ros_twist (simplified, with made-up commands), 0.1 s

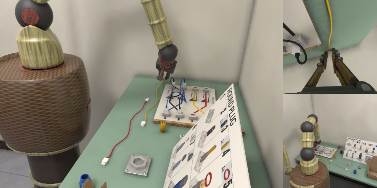R 540 308 45, 0 72 -69, -94 24 24, 15. Camera 468 -887 531, -4 89 -45, 100 4 0

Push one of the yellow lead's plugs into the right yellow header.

twist: {linear: {x: 0.003, y: -0.013, z: 0.085}, angular: {x: -0.13, y: 0.03, z: -0.22}}
gripper: {position: 0.000}
